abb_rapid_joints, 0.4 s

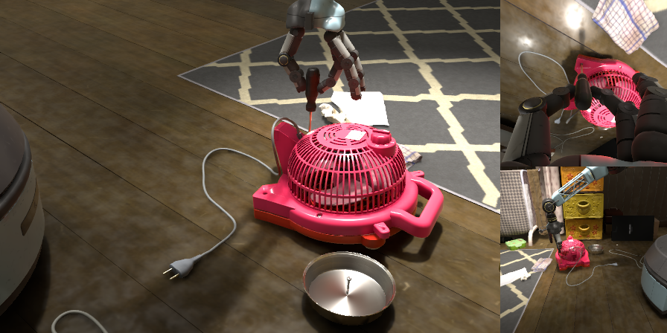R joints 2 93 54 58 103 -65 -100, 835 263 211, -1 -15 -99, 90 -44 6, 19, tips 0 -24 175, 30 94 176, 0 18 177, -30 94 176. Torso joints 133. Camera 544 -824 707, 12 84 -53, 99 -14 1
MoveAbsJ [2.0,93.4,53.7,57.8,102.8,-65.0,-99.7], vmax, fine, tool0;
g_MoveTo 18.8;
Set_thumb [0.0,-23.9,174.8];
Set_index [30.3,94.0,176.2];
Set_middle [0.0,18.2,176.5];
Set_ring [-30.3,94.0,176.2];
Set_torso [132.8];

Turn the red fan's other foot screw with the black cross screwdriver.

MoveAbsJ [3.1,92.4,52.9,63.8,95.3,-61.1,-138.8], vmax, fine, tool0;
g_MoveTo 4.3;
Set_thumb [0.0,-10.5,170.4];
Set_middle [0.0,-4.1,167.8];
